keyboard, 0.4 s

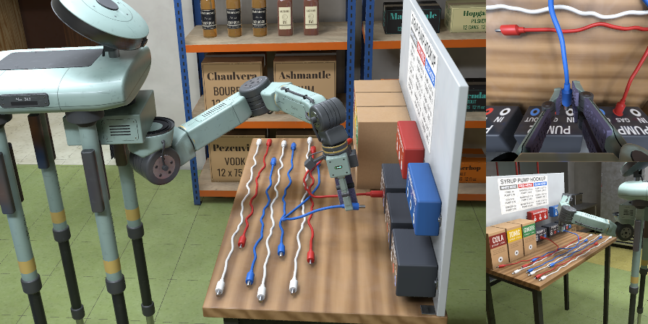R 229 783 1401, 21 98 -3, 13 0 99, 17. Base. Camera 889, -2 42 91, 100 5 0

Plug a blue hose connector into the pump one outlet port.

> d36 f29 w70 x17
